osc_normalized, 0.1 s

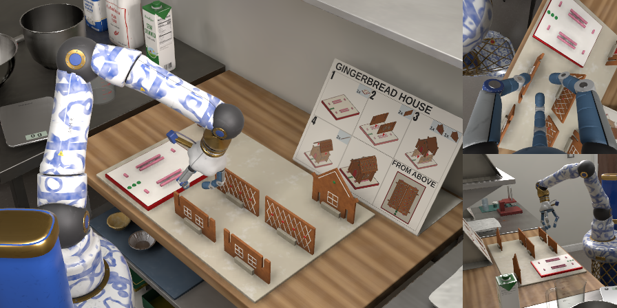R 269 -258 162, 33 33 -89, 72 -70 1, 37, tips 0 -26 147, 23 13 147, -23 13 147. Base. Camera -1065 -438 1256, 79 6 -61, 6 -100 -2

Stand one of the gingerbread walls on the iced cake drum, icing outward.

[0.005, 0.011, -0.092, 0.004, 0.005, 0.001, 0.59, 0.000, 0.019, 0.000, -0.015, -0.009, 0.000, 0.016, -0.009, 0.000, 0.000, 0.000, 0.000]
